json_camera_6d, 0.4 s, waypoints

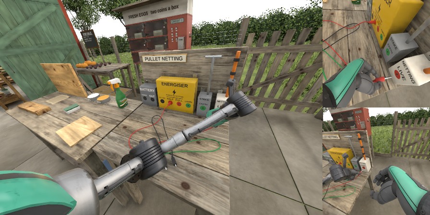R 409 22 240, -52 53 67, 41 -54 74, 23, tips 15 28 124, 21 66 126, 4 66 125, -12 66 122, -28 68 109. L 292 57 540, 64 33 70, 77 -17 -62, 3, tips 16 -33 124, 16 -58 126, 7 -45 63, -10 -43 56, -22 -42 51. Base. Head 27 23. Camera 436, -10 -83 -55
{"right": {"position": [0.409, 0.022, 0.240], "rotation": [-0.750, -0.659, -0.060, 0.413, -0.536, 0.736], "gripper": 0.023, "thumb": [0.015, 0.028, 0.124], "index": [0.021, 0.066, 0.126], "middle": [0.004, 0.066, 0.125], "ring": [-0.012, 0.066, 0.122], "little": [-0.028, 0.068, 0.109]}, "left": {"position": [0.292, 0.057, 0.540], "rotation": [0.087, -0.929, 0.360, 0.765, -0.169, -0.621], "gripper": 0.003, "thumb": [0.016, -0.033, 0.124], "index": [0.016, -0.058, 0.126], "middle": [0.007, -0.045, 0.063], "ring": [-0.010, -0.043, 0.056], "little": [-0.022, -0.042, 0.051]}, "base": [0.000, 0.000, 0.000], "head": [0.468, 0.393]}

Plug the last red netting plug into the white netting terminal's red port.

{"right": {"position": [0.410, 0.022, 0.240], "rotation": [-0.750, -0.659, -0.060, 0.413, -0.536, 0.736], "gripper": 0.022, "thumb": [0.015, 0.029, 0.124], "index": [0.021, 0.065, 0.126], "middle": [0.004, 0.065, 0.125], "ring": [-0.012, 0.066, 0.122], "little": [-0.027, 0.068, 0.109]}, "left": {"position": [0.300, 0.045, 0.552], "rotation": [0.065, -0.912, 0.406, 0.792, -0.200, -0.577], "gripper": 0.000, "thumb": [0.018, -0.040, 0.122], "index": [0.017, -0.051, 0.124], "middle": [0.007, -0.045, 0.063], "ring": [-0.010, -0.043, 0.056], "little": [-0.021, -0.041, 0.052]}, "base": [0.000, 0.000, 0.000], "head": [0.468, 0.393]}
